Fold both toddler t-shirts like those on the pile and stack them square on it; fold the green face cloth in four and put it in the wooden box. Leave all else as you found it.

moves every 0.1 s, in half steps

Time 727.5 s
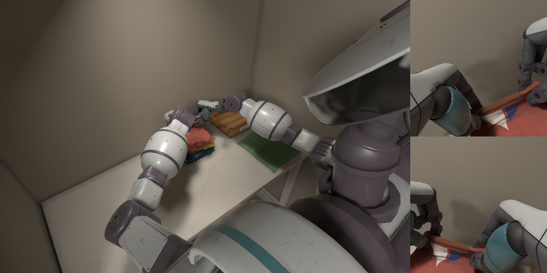C543 R483703497449585484444482581000t522543653i526565655m509556579e615676413 L463702482500597523558519420000t513449651i526431655m509444579e448661335

Rt500500499i498509500m500500507 Lt509508502i499496500m500499509
Rt499495500i497512500m500498510 Lt508512502i498491500m500501512
Rt499493500i497512499m500499509 Lt506511502i497490501m500501509
Rt499494501i498510499 L501500501t503508501i498491500
Rt500498500i500503499 Lt500503500i499497500
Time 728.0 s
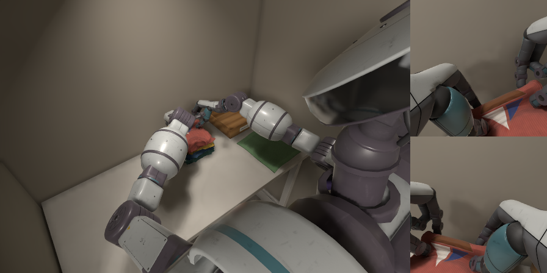C543 R483703497449585484444482581009t521538653i523579655m509554592e615676413 L463702482500597523558519420009t522463653i523421655m509446592e448661335

Ri500499500 Lt499500500i500501500
Rt501503499i500501500 Lt499497500i500501500
Rt500507499i500498500m500500499 Lt500494499i501503499m500500499
Rt501510498i501494498m500500496 Lt501490498i501506498m500501496
Rt501512497i502490497 Lt501493499
Rt501508498i501493498m500500496 Lt500496499i500503499m500500496
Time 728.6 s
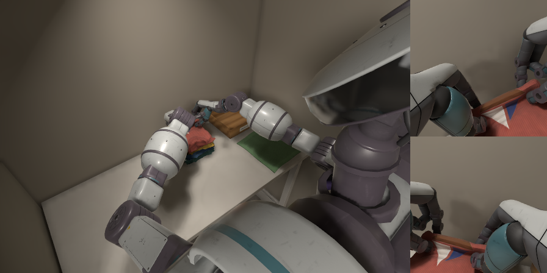C543 R483703497449585484444482581000t522545652i524576654m509554590e615676413 L463702482500597523558519420000t522456652i524425653m509446590e448661335

Rt500503500i500498500m500500496 Lt500499500m500500496
Rt500501500m500500496 Lt499501500i499499501m500500496
Rt499500500i500500501m500500496 Lt499502500i499498501m500500496
Rt500499500m500500496 Lt499502501i499498501m500499498
Ri500501501m500501497 Lm500499501
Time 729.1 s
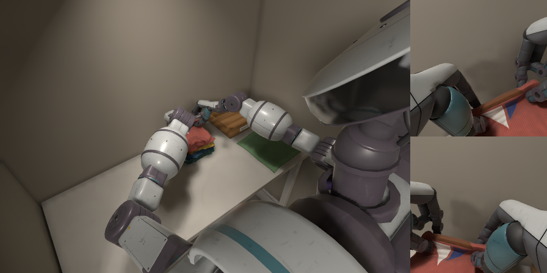C543 R483703497449585484444482581000t522546652i524575654m509554584e615676413 L463702482500597523558519420001t522457652i524424654m509446584e449661335

R500494500t500499501m499500500 L500496500t500501501i500498501m500500503
R501486501i500501500m500500503 L500486500i500499500m500500504
R503476503t500499501m500499505 L500476500m500500504
R504472501 L500472500i500501500
R504472501m500500504 L500472500m500500502
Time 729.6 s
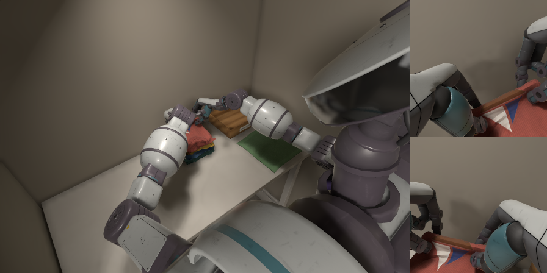C543 R483699497449585484444482581001t522544653i524577655m509554587e616675414 L463698482500597523558519420003t521458653i524423654m509446589e448660336

R503470503 L500470500
R503468503m500500503 L500468500m499500502
R504468504i500501500 L500468500e489484506
R507470501 L500468500t500505500i500498500m500500503
R507466499t499493500i499502500m500500503 L501466496m500500502
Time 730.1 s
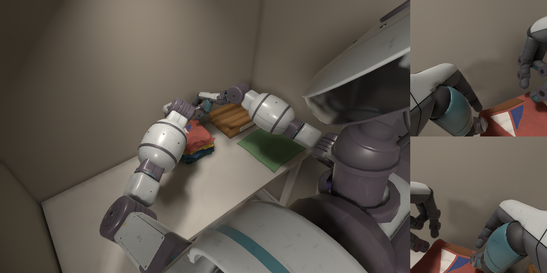C543 R485691498449585484444482581001t522544653i524577654m509554590e617673416 L463690482500597523557519420003t521458653i524423655m508446592e446657337

R511464492 L504466487t500504500
R518462484 L507462476
R525462475t500498500 L510460465
R530462467500500500500 L513460456
R534458463 L513460450e476498473
